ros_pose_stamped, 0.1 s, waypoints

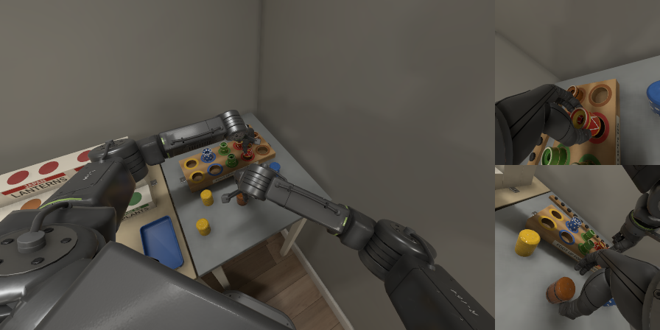R 428 172 79, 0 0 -100, 77 63 0, 60, tips 13 3 104, 20 75 105, 5 76 105, -8 34 56, -18 33 50. L 612 226 84, 0 0 -100, -100 -4 0, 30, tips 13 -17 104, 20 -60 105, 5 -60 105, -9 -35 47, -18 -35 43. Base. Head 22 51. Camera 125 30 618, 59 24 -78, 37 -93 0
right_pose: {position: {x: 0.4284, y: 0.1715, z: 0.0788}, orientation: {x: 0.428, y: 0.904, z: -0.002, w: 0.000}}
right_gripper: {position: 0.0600}
right_thumb: {thumb_x: 0.0125, thumb_y: 0.0029, thumb_z: 0.1043}
right_index: {index_x: 0.0201, index_y: 0.0753, index_z: 0.1051}
right_middle: {middle_x: 0.0049, middle_y: 0.0757, middle_z: 0.1055}
right_ring: {ring_x: -0.0084, ring_y: 0.0337, ring_z: 0.0556}
right_little: {little_x: -0.0181, little_y: 0.0333, little_z: 0.0498}
left_pose: {position: {x: 0.6124, y: 0.2262, z: 0.0844}, orientation: {x: 0.720, y: -0.694, z: 0.001, w: 0.000}}
left_gripper: {position: 0.0304}
left_thumb: {thumb_x: 0.0128, thumb_y: -0.0170, thumb_z: 0.1045}
left_index: {index_x: 0.0196, index_y: -0.0604, index_z: 0.1053}
left_middle: {middle_x: 0.0050, middle_y: -0.0596, middle_z: 0.1052}
left_ring: {ring_x: -0.0085, ring_y: -0.0355, ring_z: 0.0472}
left_little: {little_x: -0.0180, little_y: -0.0345, little_z: 0.0430}
base: {forward: 0.0000, left: 0.0000, turn_left: 0.000}
head: {pan: 0.383, tilt: 0.884}

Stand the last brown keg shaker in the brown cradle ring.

right_pose: {position: {x: 0.4287, y: 0.1724, z: 0.0567}, orientation: {x: 0.428, y: 0.904, z: 0.000, w: -0.003}}
right_gripper: {position: 0.0485}
right_thumb: {thumb_x: 0.0125, thumb_y: 0.0089, thumb_z: 0.1043}
right_index: {index_x: 0.0201, index_y: 0.0693, index_z: 0.1051}
right_middle: {middle_x: 0.0049, middle_y: 0.0706, middle_z: 0.1055}
right_ring: {ring_x: -0.0085, ring_y: 0.0346, ring_z: 0.0550}
right_little: {little_x: -0.0177, little_y: 0.0334, little_z: 0.0491}
left_pose: {position: {x: 0.6132, y: 0.2261, z: 0.0704}, orientation: {x: 0.720, y: -0.694, z: 0.001, w: 0.002}}
left_gripper: {position: 0.0169}
left_thumb: {thumb_x: 0.0147, thumb_y: -0.0388, thumb_z: 0.0986}
left_index: {index_x: 0.0183, index_y: -0.0486, index_z: 0.1025}
left_middle: {middle_x: 0.0049, middle_y: -0.0491, middle_z: 0.1015}
left_ring: {ring_x: -0.0088, ring_y: -0.0348, ring_z: 0.0479}
left_little: {little_x: -0.0177, little_y: -0.0345, little_z: 0.0430}
base: {forward: 0.0004, left: 0.0004, turn_left: 0.000}
head: {pan: 0.381, tilt: 0.884}
